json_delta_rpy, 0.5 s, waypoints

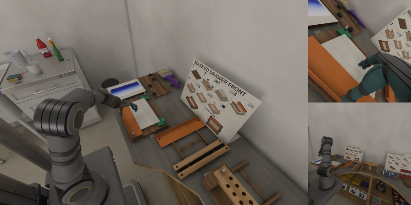R 336 311 85, -2 1 -100, 100 4 -2, 76, tips 12 -4 105, 17 83 106, 3 85 105. Base. Camera 262 -261 703, 28 65 -71, 89 -44 -5

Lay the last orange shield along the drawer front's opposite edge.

{"arm": {"position": {"x": 96.4, "y": -92.8, "z": 16.6}, "rotation": {"roll": -0.3, "pitch": 7.0, "yaw": 36.1}, "grip": 0.96, "thumb": {"thumb_x": -0.1, "thumb_y": -2.4, "thumb_z": -0.9}, "index": {"index_x": 0.0, "index_y": 2.6, "index_z": -1.1}, "middle": {"middle_x": 0.0, "middle_y": 0.3, "middle_z": 0.4}}}
